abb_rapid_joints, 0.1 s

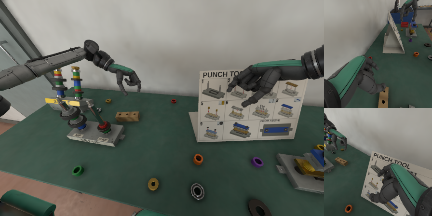R joints 108 72 -83 117 106 -57 35, 477 -139 240, -18 47 -86, 94 35 0, 40, tips 15 9 124, 15 84 125, 6 44 74, -10 40 66, -21 39 60. L joints 108 59 -98 73 139 -77 -33, 538 260 171, -39 -32 -87, -63 77 0, 29, tips 15 -16 125, 15 -77 125, 7 -43 74, -10 -40 66, -22 -39 60. Torso joints 210. Base. Head 13 33. Camera 159 20 445, 71 19 -67, 23 -97 -4
T_ROB_R: MoveAbsJ [107.7,71.6,-82.5,116.6,106.4,-56.7,34.7], vmax, fine, tool0;
T_ROB_R: g_MoveTo 39.6;
T_ROB_R: Set_thumb [15.3,9.1,124.3];
T_ROB_R: Set_index [15.1,83.6,125.0];
T_ROB_R: Set_middle [6.1,43.8,74.2];
T_ROB_R: Set_ring [-9.9,39.9,65.9];
T_ROB_R: Set_little [-21.4,38.7,60.0];
T_ROB_L: MoveAbsJ [107.9,59.4,-98.0,72.9,139.0,-76.7,-32.5], vmax, fine, tool0;
T_ROB_L: g_MoveTo 29.1;
T_ROB_L: Set_thumb [15.2,-15.9,124.6];
T_ROB_L: Set_index [14.7,-76.7,125.1];
T_ROB_L: Set_middle [6.7,-43.2,73.8];
T_ROB_L: Set_ring [-10.2,-39.9,65.9];
T_ROB_L: Set_little [-21.5,-39.1,59.6];
Set_torso [210.5];
Set_base [0.0,0.0,0.0];
Set_head [13.2,33.1];

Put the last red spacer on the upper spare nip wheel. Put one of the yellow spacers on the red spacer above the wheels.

T_ROB_R: MoveAbsJ [107.7,71.3,-82.6,116.5,106.1,-56.7,34.9], vmax, fine, tool0;
T_ROB_R: Set_thumb [15.3,9.3,124.3];
T_ROB_R: Set_index [15.1,83.8,125.0];
T_ROB_R: Set_middle [6.1,43.8,74.3];
T_ROB_R: Set_ring [-9.9,39.9,65.8];
T_ROB_R: Set_little [-21.2,38.6,60.1];
T_ROB_L: MoveAbsJ [107.7,59.3,-98.0,72.5,139.1,-76.8,-32.8], vmax, fine, tool0;
T_ROB_L: Set_thumb [14.6,-15.6,124.6];
T_ROB_L: Set_index [14.7,-76.1,125.0];
T_ROB_L: Set_middle [6.7,-44.0,73.2];
T_ROB_L: Set_ring [-10.3,-39.8,65.8];
T_ROB_L: Set_little [-20.7,-39.3,59.0];
Set_base [2.2,-50.7,0.0];
